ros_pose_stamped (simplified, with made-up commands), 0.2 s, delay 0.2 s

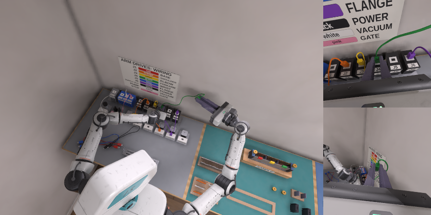R 637 -159 462, 42 90 -14, 91 -42 0, 13. L 708 74 113, 76 0 -65, 0 -100 0, 17. Base. Camera 54 -135 1274, 48 16 -86, 35 -93 3
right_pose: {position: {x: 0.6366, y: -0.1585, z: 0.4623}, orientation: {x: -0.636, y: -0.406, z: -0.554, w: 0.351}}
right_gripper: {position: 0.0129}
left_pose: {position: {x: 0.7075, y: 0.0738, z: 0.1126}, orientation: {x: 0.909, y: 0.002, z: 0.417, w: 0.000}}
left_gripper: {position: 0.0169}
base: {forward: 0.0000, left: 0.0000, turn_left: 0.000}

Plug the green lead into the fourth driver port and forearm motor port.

right_pose: {position: {x: 0.6396, y: -0.1586, z: 0.4607}, orientation: {x: -0.636, y: -0.405, z: -0.554, w: 0.352}}
right_gripper: {position: 0.0000}
left_pose: {position: {x: 0.7078, y: 0.0738, z: 0.0877}, orientation: {x: 0.914, y: 0.001, z: 0.406, w: 0.000}}
left_gripper: {position: 0.0000}
